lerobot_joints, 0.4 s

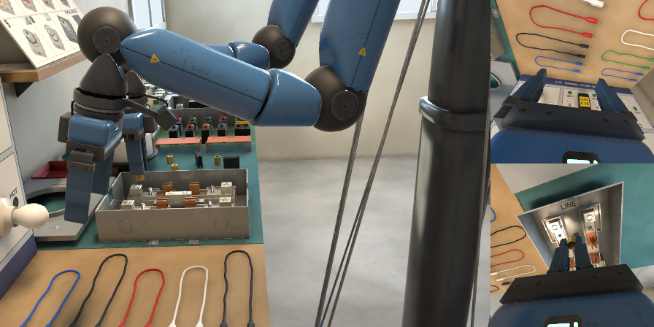R joints -23 22 75 -1 -97 -152, 529 -26 125, 0 -1 -100, -9 -100 1, 16. L joints 11 10 106 0 -101 -11, 526 305 203, 24 5 -97, -1 100 5, 94. Torso joints 845. Base. Camera 303 926 475, 0 -94 -35, -100 1 -3
{"right_j1.pos": -23.1, "right_j2.pos": 21.7, "right_j3.pos": 75.4, "right_j4.pos": -0.5, "right_j5.pos": -97.4, "right_j6.pos": -151.8, "right_grip.pos": 17, "left_j1.pos": 11.3, "left_j2.pos": 9.5, "left_j3.pos": 105.7, "left_j4.pos": -0.1, "left_j5.pos": -101.0, "left_j6.pos": -11.3, "left_grip.pos": 100, "t1.pos": 845.0, "forward.pos": 0.0, "left.pos": 0.0, "turn_left.pos": 0.0}

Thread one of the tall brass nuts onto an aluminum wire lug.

{"right_j1.pos": -27.1, "right_j2.pos": 23.1, "right_j3.pos": 68.3, "right_j4.pos": -0.3, "right_j5.pos": -91.5, "right_j6.pos": -162.9, "right_grip.pos": 0, "left_j1.pos": 11.3, "left_j2.pos": 9.5, "left_j3.pos": 105.7, "left_j4.pos": -0.1, "left_j5.pos": -101.0, "left_j6.pos": -11.3, "left_grip.pos": 100, "t1.pos": 845.0, "forward.pos": -0.1, "left.pos": -0.2, "turn_left.pos": 0.0}
